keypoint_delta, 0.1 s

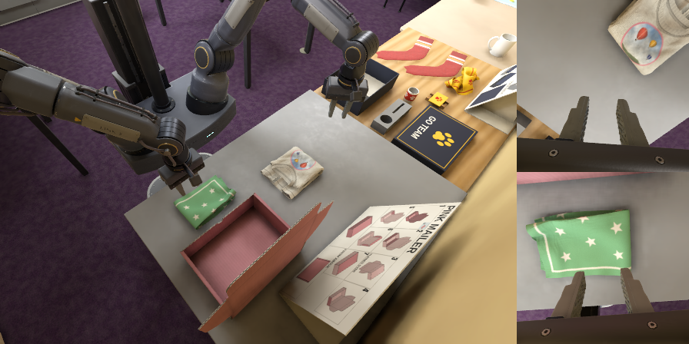R -193 700 407, 0 100 0, -73 0 -69, 40. L 264 620 637, 0 100 0, -99 0 12, 31. Base. Camera 832, 1 83 55, 100 -2 0

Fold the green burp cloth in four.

R495510491503498504503500504 B500500500
